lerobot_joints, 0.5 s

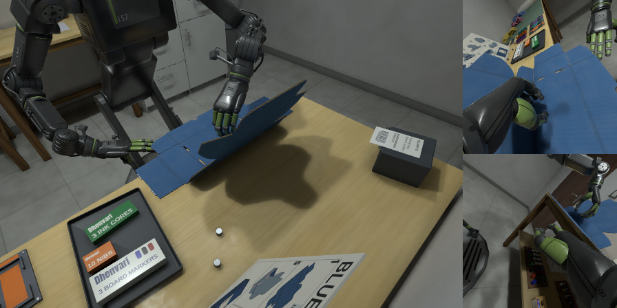R joints -35 26 7 109 86 -56 -91, 242 -214 674, 21 27 -94, 40 85 34, 46, tips 51 87 76, 26 143 97, 4 153 102, -18 145 97, -18 39 54. L joints 49 24 -55 92 68 -68 -24, 476 12 833, 0 -2 -100, -27 96 -2, 32, tips 15 -27 123, 21 -70 125, 4 -80 125, -13 -74 121, -27 -75 110. Torso joints 400. Base. Camera 965 -392 1327, -55 47 -70, 68 73 -5
{"right_j1.pos": -35.1, "right_j2.pos": 26.5, "right_j3.pos": 7.4, "right_j4.pos": 108.9, "right_j5.pos": 86.4, "right_j6.pos": -55.9, "right_j7.pos": -90.6, "right_grip.pos": 48, "right_thumb_x.pos": 51.3, "right_thumb_y.pos": 87.4, "right_thumb_z.pos": 75.9, "right_index_x.pos": 26.4, "right_index_y.pos": 142.9, "right_index_z.pos": 96.6, "right_middle_x.pos": 4.4, "right_middle_y.pos": 153.5, "right_middle_z.pos": 101.8, "right_ring_x.pos": -17.8, "right_ring_y.pos": 144.7, "right_ring_z.pos": 97.2, "right_little_x.pos": -17.9, "right_little_y.pos": 39.3, "right_little_z.pos": 54.4, "left_j1.pos": 48.6, "left_j2.pos": 24.4, "left_j3.pos": -55.0, "left_j4.pos": 91.8, "left_j5.pos": 68.1, "left_j6.pos": -68.2, "left_j7.pos": -24.4, "left_grip.pos": 33, "left_thumb_x.pos": 15.4, "left_thumb_y.pos": -27.4, "left_thumb_z.pos": 123.4, "left_index_x.pos": 21.1, "left_index_y.pos": -69.6, "left_index_z.pos": 125.0, "left_middle_x.pos": 3.7, "left_middle_y.pos": -79.6, "left_middle_z.pos": 124.8, "left_ring_x.pos": -12.5, "left_ring_y.pos": -73.9, "left_ring_z.pos": 121.4, "left_little_x.pos": -27.5, "left_little_y.pos": -75.4, "left_little_z.pos": 109.6, "t1.pos": 400.5, "forward.pos": 0.0, "left.pos": 0.0, "turn_left.pos": 0.0}

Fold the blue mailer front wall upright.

{"right_j1.pos": -26.9, "right_j2.pos": 20.2, "right_j3.pos": -2.6, "right_j4.pos": 109.1, "right_j5.pos": 72.3, "right_j6.pos": -53.1, "right_j7.pos": -80.7, "right_grip.pos": 47, "right_thumb_x.pos": 51.9, "right_thumb_y.pos": 87.4, "right_thumb_z.pos": 75.5, "right_index_x.pos": 26.4, "right_index_y.pos": 142.9, "right_index_z.pos": 96.9, "right_middle_x.pos": 4.7, "right_middle_y.pos": 152.8, "right_middle_z.pos": 102.4, "right_ring_x.pos": -17.9, "right_ring_y.pos": 145.0, "right_ring_z.pos": 97.1, "right_little_x.pos": -18.0, "right_little_y.pos": 39.3, "right_little_z.pos": 54.4, "left_j1.pos": 49.7, "left_j2.pos": 19.8, "left_j3.pos": -56.5, "left_j4.pos": 81.5, "left_j5.pos": 71.2, "left_j6.pos": -67.6, "left_j7.pos": -34.3, "left_grip.pos": 38, "left_thumb_x.pos": 14.6, "left_thumb_y.pos": -21.0, "left_thumb_z.pos": 124.1, "left_index_x.pos": 21.1, "left_index_y.pos": -72.6, "left_index_z.pos": 124.9, "left_middle_x.pos": 3.8, "left_middle_y.pos": -72.5, "left_middle_z.pos": 125.1, "left_ring_x.pos": -12.6, "left_ring_y.pos": -73.3, "left_ring_z.pos": 121.4, "left_little_x.pos": -27.3, "left_little_y.pos": -75.6, "left_little_z.pos": 109.6, "t1.pos": 401.4, "forward.pos": 0.1, "left.pos": 0.0, "turn_left.pos": 0.0}
